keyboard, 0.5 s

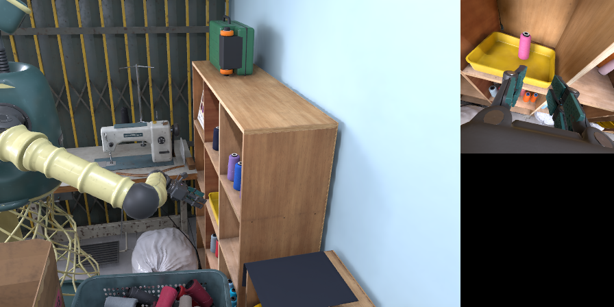R -125 950 1523, 80 56 19, 23 0 -97, 49. Base. Camera 1108, 1 42 91, 100 -2 0

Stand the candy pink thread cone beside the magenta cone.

> d66 f4 w80
